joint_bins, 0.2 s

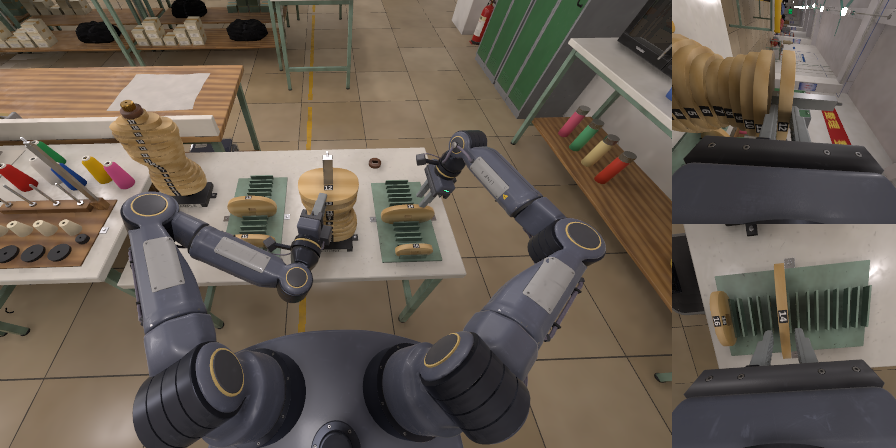R joints 48 75 80 69 103 -87 -70, 577 -298 133, 0 26 -97, 100 0 0, 31. L joints 25 79 52 138 -12 -96 15, 466 17 271, 96 -26 0, 0 0 100, 17. Torso joints 536. Base. Camera 45 -3 790, 56 -2 -83, -3 -100 0

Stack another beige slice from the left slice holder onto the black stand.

128 128 128 128 128 128 128 72 128 128 128 128 127 128 128 73 128 128 128 128
